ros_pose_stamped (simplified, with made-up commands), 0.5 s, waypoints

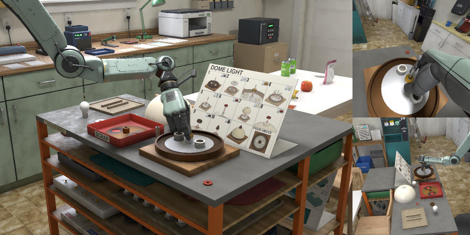R 649 -156 88, 31 -13 -94, -41 -91 0, 22, tips 19 27 149, 20 85 150, 8 52 89, -13 48 80. Base. Camera 148 -1456 606, 32 90 -31, 94 -33 -1
pose: {position: {x: 0.6495, y: -0.1559, z: 0.0876}, orientation: {x: 0.964, y: -0.207, z: 0.166, w: 0.034}}
gripper: {position: 0.0221}
thumb: {thumb_x: 0.0190, thumb_y: 0.0272, thumb_z: 0.1486}
index: {index_x: 0.0196, index_y: 0.0850, index_z: 0.1500}
middle: {middle_x: 0.0079, middle_y: 0.0518, middle_z: 0.0892}
ring: {ring_x: -0.0133, ring_y: 0.0483, ring_z: 0.0796}
base: {forward: 0.0000, left: 0.0000, turn_left: 0.000}

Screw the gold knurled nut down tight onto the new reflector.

pose: {position: {x: 0.6499, y: -0.1579, z: 0.0880}, orientation: {x: 0.981, y: 0.094, z: 0.172, w: -0.014}}
gripper: {position: 0.0223}
thumb: {thumb_x: 0.0189, thumb_y: 0.0273, thumb_z: 0.1486}
index: {index_x: 0.0193, index_y: 0.0846, index_z: 0.1500}
middle: {middle_x: 0.0077, middle_y: 0.0521, middle_z: 0.0896}
ring: {ring_x: -0.0133, ring_y: 0.0489, ring_z: 0.0798}
base: {forward: 0.0001, left: 0.0000, turn_left: 0.000}
